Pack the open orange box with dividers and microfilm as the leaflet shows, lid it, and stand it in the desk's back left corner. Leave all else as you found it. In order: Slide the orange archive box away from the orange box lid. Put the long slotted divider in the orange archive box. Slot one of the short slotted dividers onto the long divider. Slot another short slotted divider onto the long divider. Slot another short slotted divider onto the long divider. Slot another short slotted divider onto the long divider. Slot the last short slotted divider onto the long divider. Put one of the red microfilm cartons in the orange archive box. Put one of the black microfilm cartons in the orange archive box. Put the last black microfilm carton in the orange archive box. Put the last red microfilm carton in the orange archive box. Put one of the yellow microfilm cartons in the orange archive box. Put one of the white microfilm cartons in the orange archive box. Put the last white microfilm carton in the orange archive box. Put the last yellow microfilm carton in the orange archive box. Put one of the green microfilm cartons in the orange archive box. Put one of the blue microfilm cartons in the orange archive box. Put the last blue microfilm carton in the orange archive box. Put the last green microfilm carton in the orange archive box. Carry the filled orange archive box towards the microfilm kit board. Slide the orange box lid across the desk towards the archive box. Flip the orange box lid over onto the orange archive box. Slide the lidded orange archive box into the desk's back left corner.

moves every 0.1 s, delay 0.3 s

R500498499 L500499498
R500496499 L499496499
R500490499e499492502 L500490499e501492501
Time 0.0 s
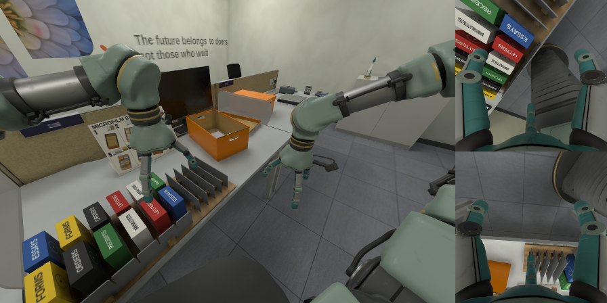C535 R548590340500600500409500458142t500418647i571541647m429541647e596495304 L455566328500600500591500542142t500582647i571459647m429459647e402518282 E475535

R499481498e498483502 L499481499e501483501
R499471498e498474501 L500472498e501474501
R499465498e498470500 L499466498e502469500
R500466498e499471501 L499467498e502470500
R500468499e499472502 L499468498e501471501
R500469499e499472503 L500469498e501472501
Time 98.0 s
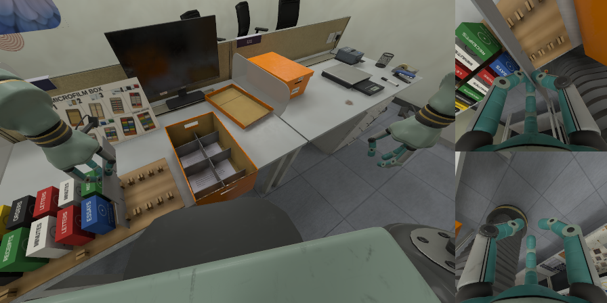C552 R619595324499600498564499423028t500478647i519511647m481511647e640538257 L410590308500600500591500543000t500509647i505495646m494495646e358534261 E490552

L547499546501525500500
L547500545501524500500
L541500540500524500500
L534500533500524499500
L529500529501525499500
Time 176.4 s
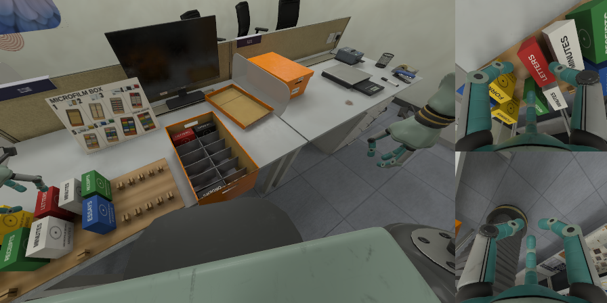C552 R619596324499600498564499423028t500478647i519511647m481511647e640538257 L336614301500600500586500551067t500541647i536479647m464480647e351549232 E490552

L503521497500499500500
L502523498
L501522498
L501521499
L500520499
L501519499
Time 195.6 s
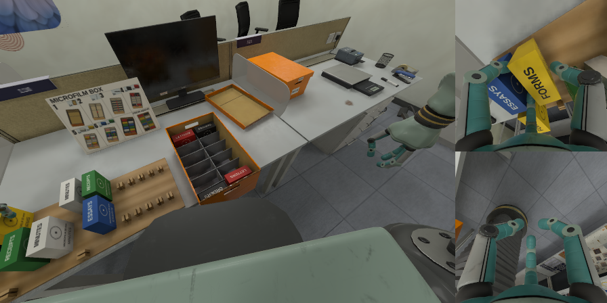C552 R619596324499600498564499423028t500478647i519511647m481511647e640538257 L307628283500600500585500552070t500544646i537479646m463479646e351552231 E490552

Lt500495500i496502500m504502500
Lt500495500i496502500m504502500
Lt500495500i496502500m504502500
Lt500495500i496502500m504503500
Lt500501500i500499500m504503500
Lt500501500i501500500m504503500
Lm504503500
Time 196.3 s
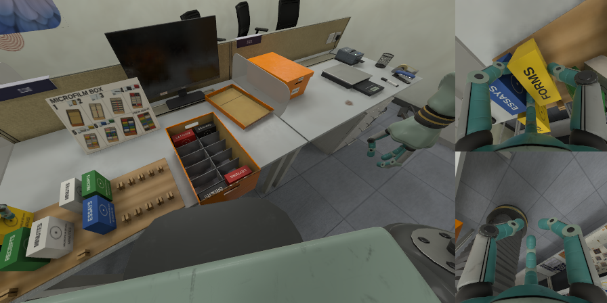C552 R619596324499600498564499423028t500478647i519511647m481511647e640538257 L308629283500600500585500552061t500538647i534480647m467480647e351552231 E490552

Lm504503500
Lm504503500
Lm505504500
Lt500498500i498501500m502502500
Lt500493498i492504498m507505497
Lt500487497i486508496m513508495
Lt500485496i484510495m516511493
Lt500485496i489509496m513511494
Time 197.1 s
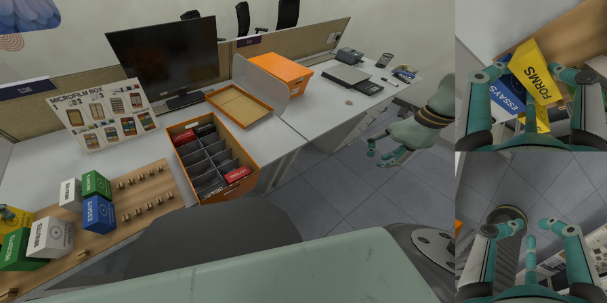C552 R619596324499600498564499423028t500478647i519511647m481511647e640538257 L308629283500600500585500552059t500539647i534481647m471482647e351552231 E490552

Lt500483495i492509497m510512495
Lt500484496i495508498m507513496
Li496509498
hold
Li496510498m506514496
L501493499
L501485499i497510498m505515496
L500473499
L500461499
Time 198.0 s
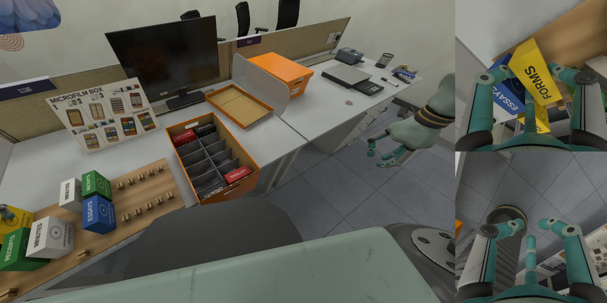C552 R619596324499600498564499423028t500478647i519511647m481511647e640538257 L308629283500600500585500552047t500538647i524484645m479484645e351552231 E490552

L500449499
L501438500i499509498m504514496
L503431501
L507427503
L519434509500504500500i500510498
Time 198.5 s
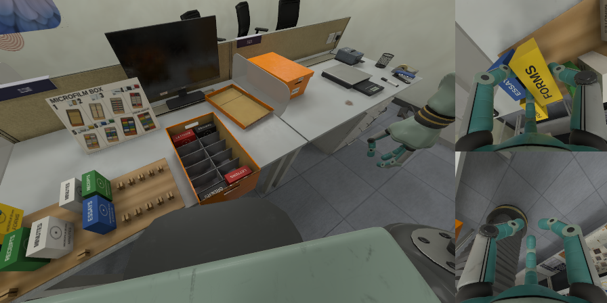C552 R619596324499600498564499423028t500478647i519511647m481511647e640538257 L308617283500600501585500552047t500539647i524485645m478485645e351550229 E490552

L535449519500510500500
L550466528499516500500
L559479534499519499500
L564486536499520499500
Re499501501 L566489537500521499500e501494517
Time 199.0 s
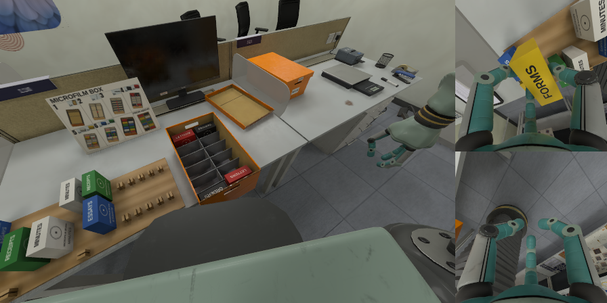C552 R619596324499600498564499423028t500478647i519511647m481511647e640538257 L313593287500600501588500547047t500539647i525486645m478485645e351546228 E490552

L567491537500521499500
L566491537500520499500
L566491537500519499500
L567493537500518499500
L566493537500518499500
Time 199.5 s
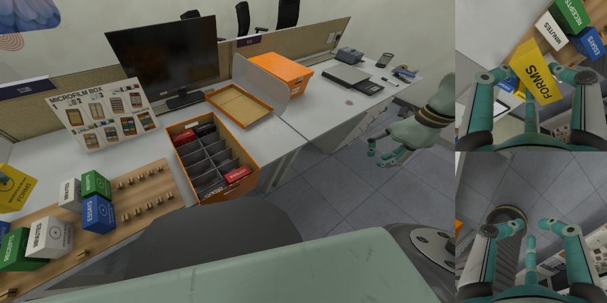C552 R619595324499600498564499423028t500478647i519511647m481511647e640537257 L337588301500600500598500522047t500539647i525486645m478485645e351544232 E490552

L567494537500517499500
L566495537500518499500
L566495537500520499500
L566496537501522499500
L566496537501523499500t500482495i500509499m503513497
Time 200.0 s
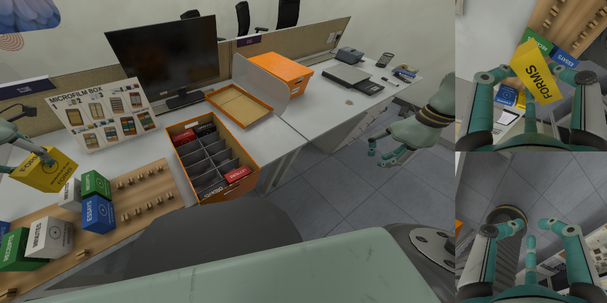C552 R619595324499600498564499423028t500478647i519511647m481511647e640537257 L362586315501600499600499498047t500539647i525486645m478485645e353541245 E490552

L566497537501523499500
L566497537500523500500
L566497537500522500500
L566497537500522500500
L566497537500521499500
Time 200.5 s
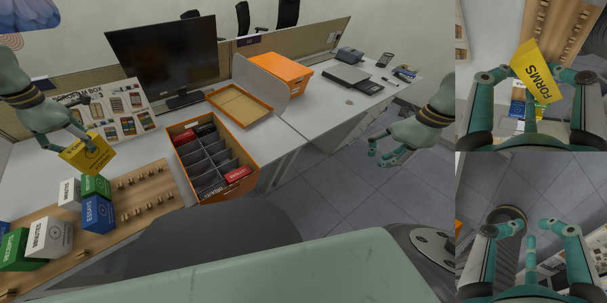C552 R619595324499600498564499423028t500478647i519511647m481511647e640537257 L388585330501600499595499470047t500539647i525486645m478485645e359539264 E490552

L566498536500521499500
L566498537500521499500
L565498537501521499500
L565498537501521499500e553499549
L565498537501520499500
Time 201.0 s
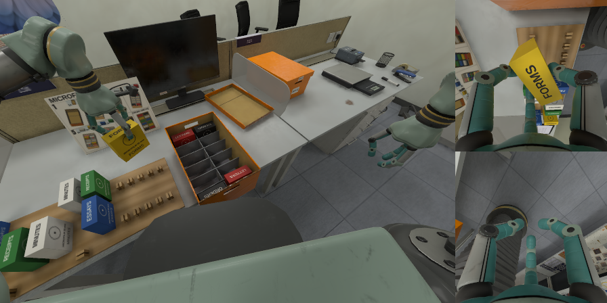C552 R619595324499600498564499423028t500478647i519511647m481511647e640537256 L413584344501600498583498444047t500539647i525486645m478485645e371536285 E490552

L564498536500520499500
L561498534500519500500
L553498529501517500500
L544498523501514500500
L530498516501510499500
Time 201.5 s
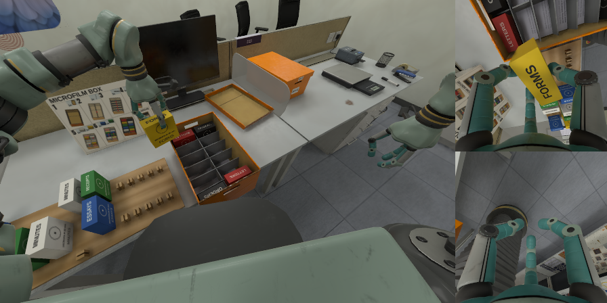C552 R619596323499600498564499423028t500478647i519511647m481511647e640537256 L438585359501600498565498424047t500539647i525486645m478485645e391535303 E490552

L517498509
hold
hold
hold
hold
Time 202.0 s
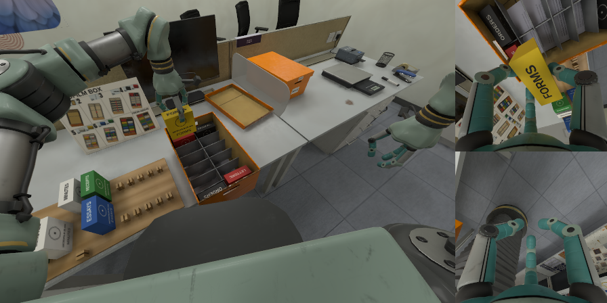C553 R619596323499600498564499423028t500478647i519511647m481511647e639537256 L452584367501600498552498415047t500539647i525486645m478485645e407533312 E490552

hold
hold
hold
hold
L497499497
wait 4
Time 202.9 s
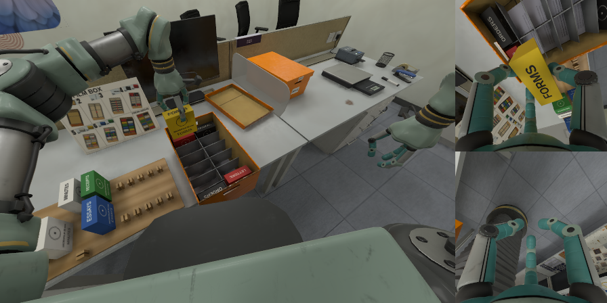C552 R619596323499600498564499423028t500478647i519511647m481511647e640537256 L452584367502600498552498414047t500539647i525486645m478485645e408533312 E490552

L498509498501499501500
L498521498
L498539498
L498552499e497540502
Re500504503 L498558499
